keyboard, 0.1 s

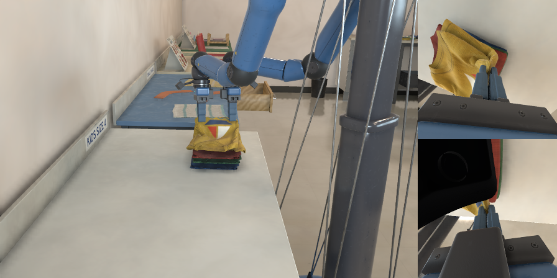R 101 460 1663, 3 99 -16, -14 16 98, 7. L -21 459 1644, 2 99 -17, -16 17 97, 7. Base. Camera 605, 1 31 95, 100 -2 0

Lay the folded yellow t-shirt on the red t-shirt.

R> f2 w1 k1 L> f2 w2 k1 x2
